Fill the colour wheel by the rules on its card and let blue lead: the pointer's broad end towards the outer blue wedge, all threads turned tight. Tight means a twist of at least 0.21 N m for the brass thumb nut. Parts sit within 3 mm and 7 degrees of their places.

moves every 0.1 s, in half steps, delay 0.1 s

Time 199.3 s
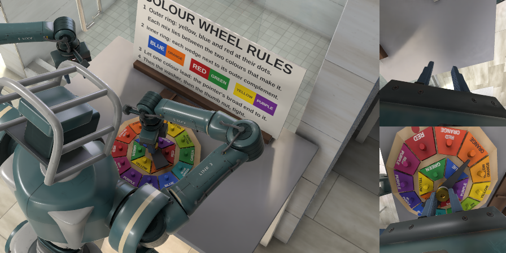C556 R486834456501600499524501597029e546759417 L422818510500600500410500456044e349760492

R500508500500404500509
R500508500498384499500
R500502500498382499500
R499498502500382500500
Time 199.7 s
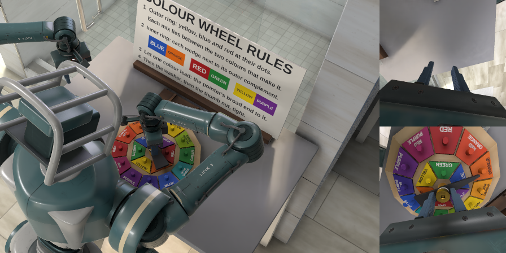C556 R486835456501600499469501595038e547761418 L422818510500600500410500456044e349760492

R500500500500382500500e501502498
R500500500498380499500
R500500500498380499500
R499500502498382499500
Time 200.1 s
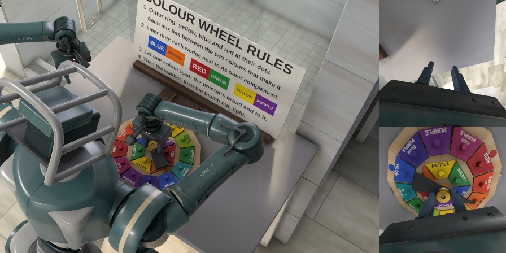C556 R486835456501600500407501537038e547762417 L422818510500600500410500456044e349760492

R500500500500384500500
R500498500500382500500
R500498500498382499500e500502500
R499500502498382499500
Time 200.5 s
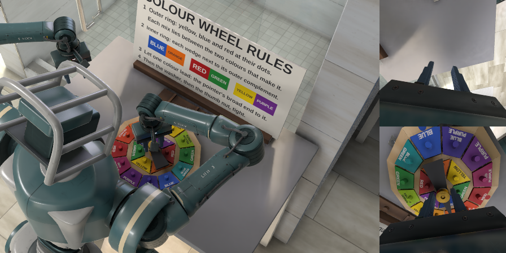C556 R486834456501600501412501453038e548764417 L422818510500600500410500456044e349760492

R499500502500382500500
R500500500500382500500
R498500499498380499500e500500500
R498500499498380499500
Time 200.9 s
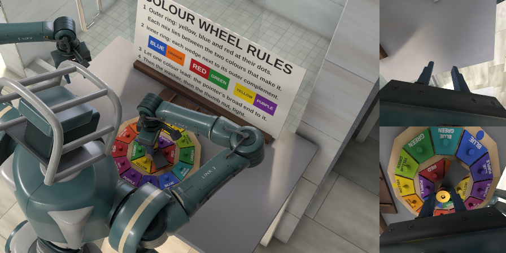C556 R486834456500600502478501402038e548765417 L422818510500600500410500456044e349760492

R500500500498382499500
R500500500498382499500
R500498500500382500500
R500498500500382500500e500502500
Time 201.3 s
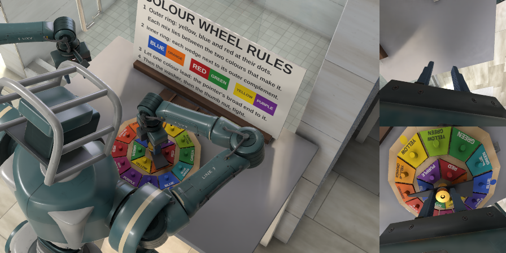C556 R486834456499600500561501421038e548766417 L422818510500600500410500456044e349760492

R500500500498382499500
R500500500498380499500
R498500499498382499500
R500500500500382500500
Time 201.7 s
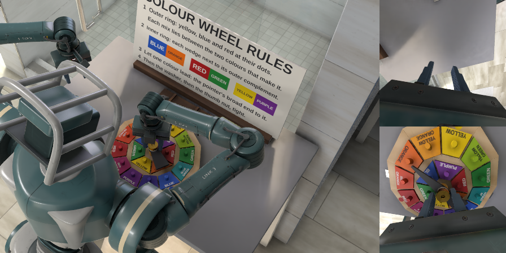C556 R486834456499600499600501497038e548767417 L422818510500600500410500456044e349760492

R500500500500390500500e500500500
R500500500500432500500
R500500500500474500500
hold
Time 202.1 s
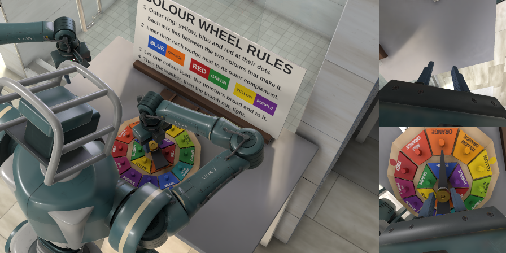C556 R486834456499600499577501564038e548767417 L422818510500600500410500456044e349760492

hold
R500500500500548500481
R500500500500598500500
R500500500500618500500
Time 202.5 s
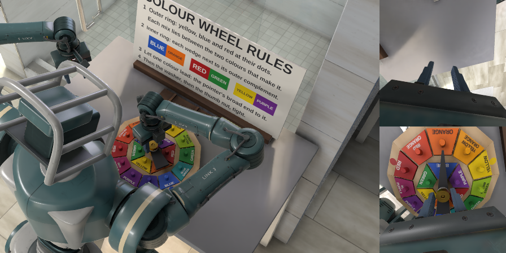C556 R486834456499600499584501555035e548768417 L422818510500600500410500456044e349760492

R498500499500620500500e501490498
R498500499502618501500
R498500499502618501500
R498500499502618501500
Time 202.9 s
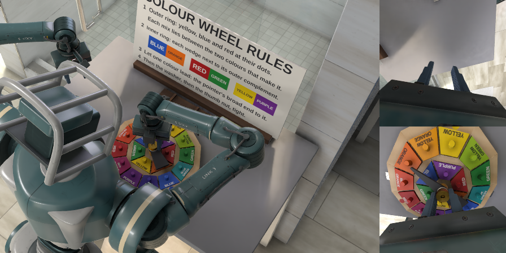C556 R486834456499600500596501471029e548766417 L422818510500600500410500456044e349760492

R497500501502620501500e500494500
R497500501502618501500
R497500501502620501500
R497500501503620502500e497492501
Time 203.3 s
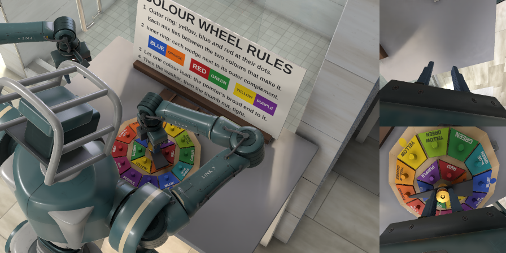C556 R486834456500600500540500408029e548765417 L422818510500600500410500456044e349760492

R497500501503620502500
R497500501503618502500
R499500502504618501500
R499500502504618501500e497490501
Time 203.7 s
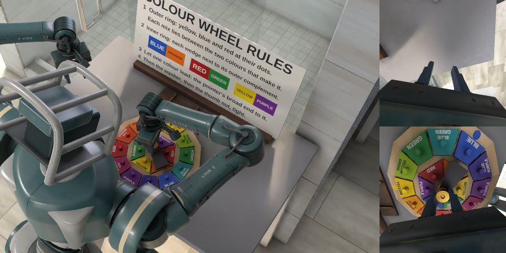C556 R486834456500600500454500411029e548764417 L422818510500600500410500456044e349760492

R499500502503620499500
R499500502503620499500
R499500502503618499500
R499500502503618499500e492488504
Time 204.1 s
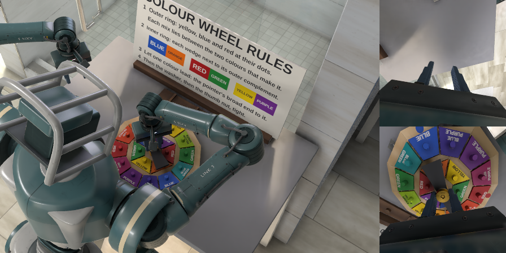C556 R486834456500600500402500478029e547763417 L422818510500600500410500456044e349760492

R499500502503618499500
R499500502503620499500
R499500502501620498500
R500500500500620500500
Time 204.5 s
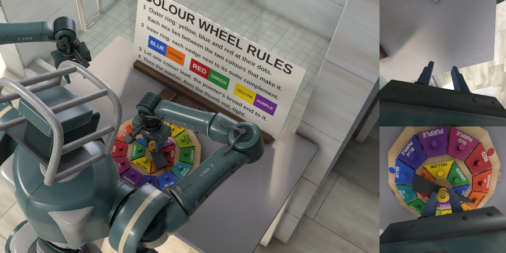C556 R486834456501600500420501560029e547761417 L422818510500600500410500456044e349760492

R500500500502618501500e494488501
R500500500500618500500
R500500500502610501500
R500500500502572501500
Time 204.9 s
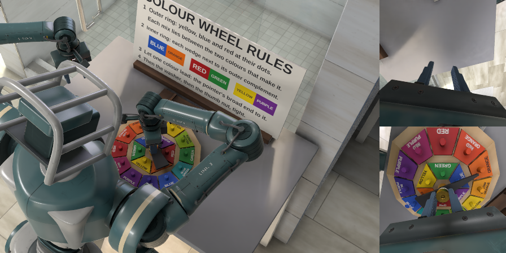C556 R486834456500600499495501600029e546759418 L422818510500600500410500456044e349760492

hold
R500500500500504500500
hold
R500500500500492500510
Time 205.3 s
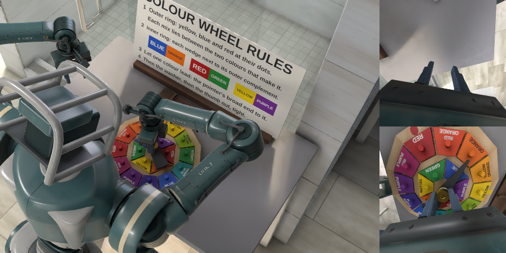C556 R486834456500600499527501596028e546759418 L422818510500600500410500456044e349760492

R500500500500452500509
R500500500500408500500
R500500500500386500500
R500500500499382497500
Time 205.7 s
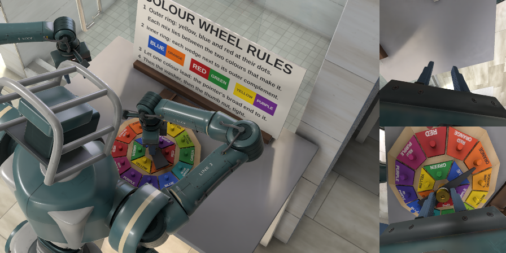C556 R486834456500600499493501600037e546760418 L422818510500600500410500456044e349760492

R500500500499380497500e499502502
R500500500498380499500
R502500501500380500500
R502500501500380500500
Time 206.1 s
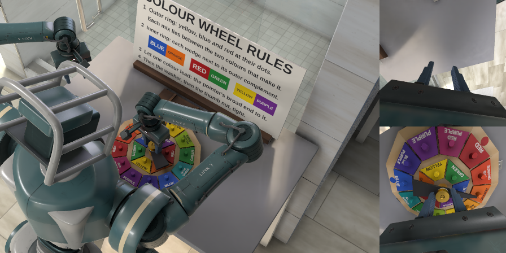C556 R486834456502600500419501559037e546761418 L422818510500600500410500456044e349760492

R500500500498382499500e504502498
R500500500498382499500
R499500502498382499500
R500500500498380499500
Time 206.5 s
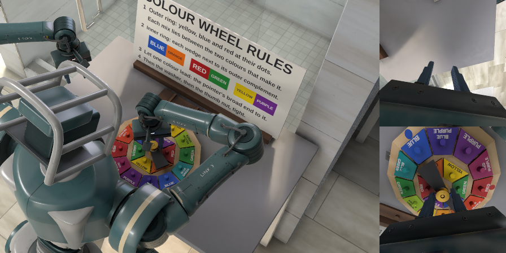C556 R486834456501600501403501475037e547763417 L422818510500600500410500456044e349760492

R500500500500380500500
R500500500500380500500e502500497
R500500500498380499500
R497500501498380499500
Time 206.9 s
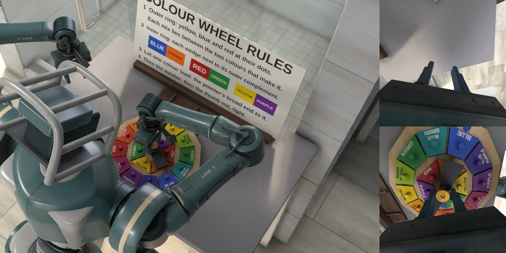C556 R486834456500600502457501410037e548764417 L422818510500600500410500456044e349760492

R498500499497380501500
R500500500498382499500
R502500501500382500500
R500500500500382500500
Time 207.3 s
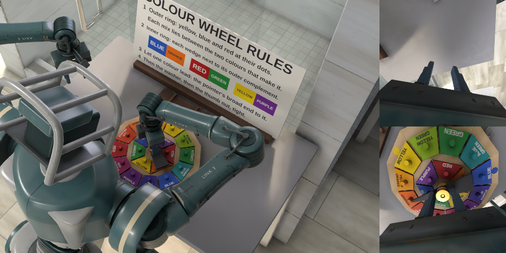C556 R486834456499600501542501409037e548766417 L422818510500600500410500456044e349760492

R500500500498380499500e499500502
R500500500498380499500
R500500500498380499500
R500500500500380500500
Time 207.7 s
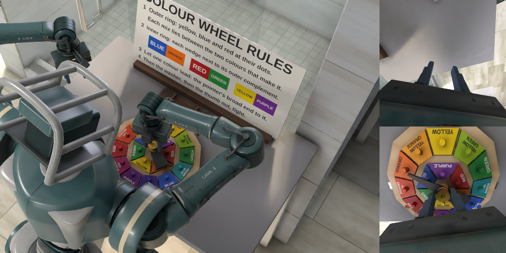C556 R486834456499600500597501474037e548766417 L422818510500600500410500456044e349760492

R500500500500380500500
R501500498498390499500e499498502
R500500500498430499500
hold
